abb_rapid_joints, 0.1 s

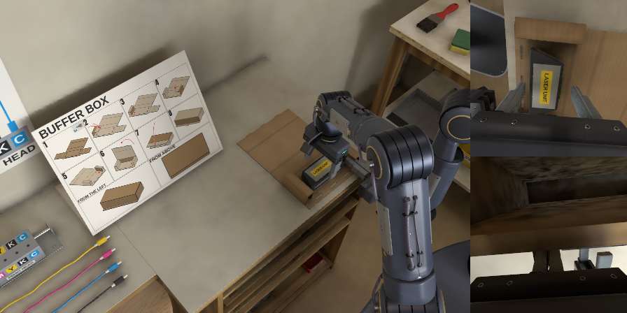R joints -37 67 -6 127 20 -96 -10, 480 30 23, 97 26 0, -26 97 0, 2. L joints -31 37 -23 90 -7 59 -59, 495 123 47, 0 0 -100, 97 26 0, 76. Torso joints 411. Base. Camera -88 682 1096, 53 -28 -80, -44 -90 2
T_ROB_R: MoveAbsJ [-37.2,67.1,-5.6,126.7,20.5,-96.0,-9.6], vmax, fine, tool0;
T_ROB_R: g_MoveTo 1.7;
T_ROB_L: MoveAbsJ [-30.7,37.1,-22.5,90.5,-7.3,58.9,-59.1], vmax, fine, tool0;
T_ROB_L: g_MoveTo 76.1;
Set_torso [411.1];
Set_base [0.0,0.0,0.0];

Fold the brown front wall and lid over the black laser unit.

T_ROB_R: MoveAbsJ [-37.1,67.4,-5.7,126.6,20.3,-96.1,-9.5], vmax, fine, tool0;
T_ROB_R: g_MoveTo 0.0;
T_ROB_L: MoveAbsJ [-27.4,40.0,-23.1,80.6,-4.9,66.2,-63.8], vmax, fine, tool0;
T_ROB_L: g_MoveTo 109.7;
Set_base [0.2,0.0,0.0];
